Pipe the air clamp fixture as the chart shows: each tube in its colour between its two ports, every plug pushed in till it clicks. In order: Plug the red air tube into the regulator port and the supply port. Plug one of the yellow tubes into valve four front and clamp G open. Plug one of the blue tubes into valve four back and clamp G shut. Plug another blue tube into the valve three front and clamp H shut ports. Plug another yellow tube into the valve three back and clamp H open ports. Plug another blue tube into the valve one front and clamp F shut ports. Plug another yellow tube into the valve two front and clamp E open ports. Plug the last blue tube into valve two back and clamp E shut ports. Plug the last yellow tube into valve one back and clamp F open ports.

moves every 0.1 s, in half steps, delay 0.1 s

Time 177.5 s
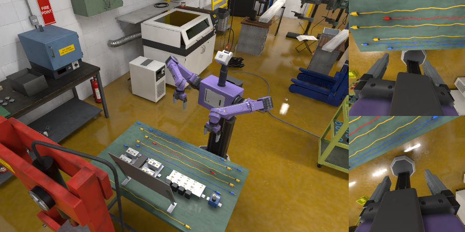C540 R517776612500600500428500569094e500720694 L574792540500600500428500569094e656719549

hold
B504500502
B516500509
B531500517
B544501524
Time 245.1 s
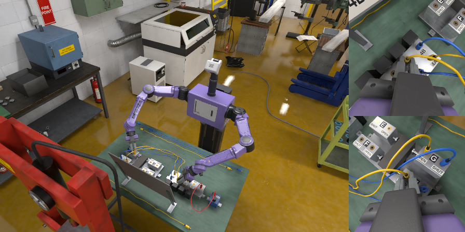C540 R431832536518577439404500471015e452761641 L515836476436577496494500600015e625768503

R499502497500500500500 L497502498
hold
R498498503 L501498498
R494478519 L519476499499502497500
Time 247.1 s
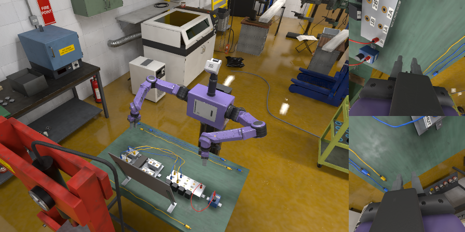C540 R423815588480598499424484438026e457755669 L563817500509598485523513597026e639739509

R491532598536484527500 L588528556492512457500
R493536595536484527500 L585530557492510457500
R496538594536484527500 L584532558490510456500e452480503
R499542591536486527500 L579536560489510457500
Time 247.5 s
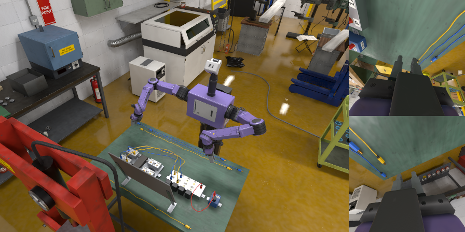C540 R421821606463592516433486427026e460767679 L579822511533592478533510594026e636735510

R503544589535486528500 L576540561491512458500
R510548585535486528500 L570544560491512458500
R513552578536486527500 L564548558491510458500e388512504
R518552567534486526500 L554548555492510461500e381530507
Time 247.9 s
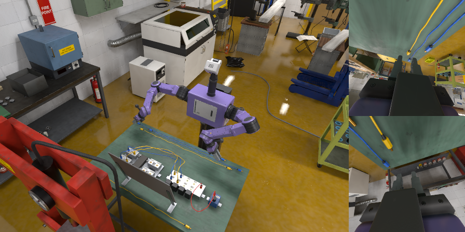C540 R421829622446579530442492419026e467780688 L593829522553579470542506591026e623733511

R519550556530488521500 L542548551493508467500e389542509
R522544547521490516500 L533544544495506476500e410544509
R520538538513494510500 L527540538497504485500
R514526524 L518526526
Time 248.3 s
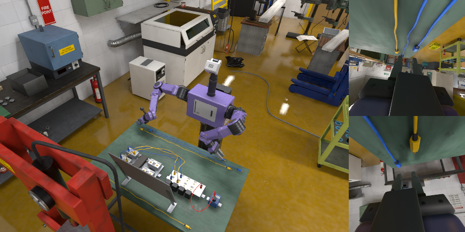C540 R424838633433564539450500414026e473783693 L602838531567564463548501588026e603739512

R508512511
hold
hold
hold
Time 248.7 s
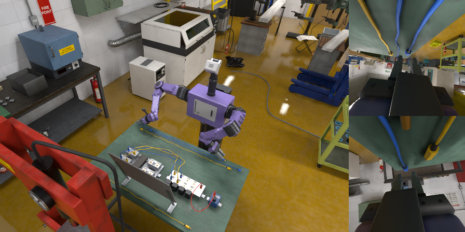C540 R426841636432562539451501413026e475784694 L604841535569561462548500587026e598743513

R499512502499502502500 L502512501500502500500
R501524503 L504524500500504500500
R501530503 L503528499500504500500
R499526502 L501524498
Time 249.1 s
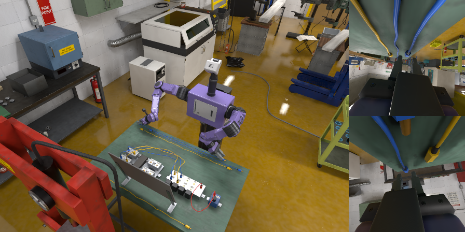C540 R426843636432561540450500413026e474783694 L604843535569561461549500587026e597745512

R500516500
L500506500
L500502500
hold
